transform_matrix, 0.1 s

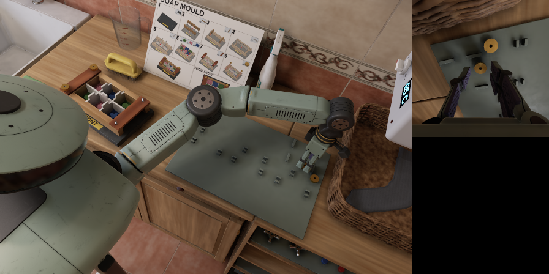R 717 -412 54, 0 0 -100, -100 9 0, 42. Base. Camera 71 -371 911, 50 27 -82, 56 -82 7
matrix: -0.086 -0.996 0.001 0.717 -0.996 0.086 0.004 -0.412 -0.004 0.000 -1.000 0.054; gripper: 0.042
base: 0.000 0.000 0.000

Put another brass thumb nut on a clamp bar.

matrix: -0.094 -0.996 0.001 0.718 -0.996 0.094 0.004 -0.412 -0.004 0.000 -1.000 0.042
